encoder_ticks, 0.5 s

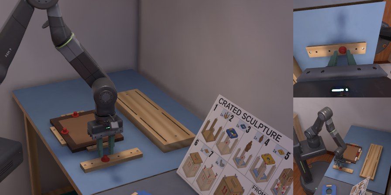R joints 57 45 99 0 36 73, 242 -406 49, 1 0 -100, -76 65 -1, 28. Torso joints 472. Base. Camera -983 -976 905, 85 30 -43, 34 -94 3
2702,2555,3179,2051,2453,2882,28,472,0,0,2048

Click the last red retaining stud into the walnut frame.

2702,2578,3181,2051,2428,2881,0,472,0,0,2048
